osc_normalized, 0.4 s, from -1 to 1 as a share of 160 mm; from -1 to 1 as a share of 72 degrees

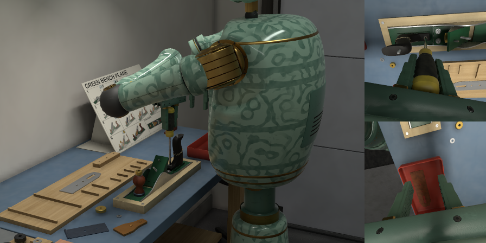R 338 -207 1091, 1 1 -100, 100 -1 1, 42. L 352 -6 1074, 2 -1 -100, 29 96 0, 29. Base. Camera -441 1504 1616, 42 -86 -30, -90 -44 0

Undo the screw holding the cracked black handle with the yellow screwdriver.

[0.000, 0.000, 0.000, 0.000, 0.000, 0.000, 0.23, 0.002, 0.003, -0.001, -0.002, 0.003, 0.682, 0.66, 0.000, 0.000, 0.000]
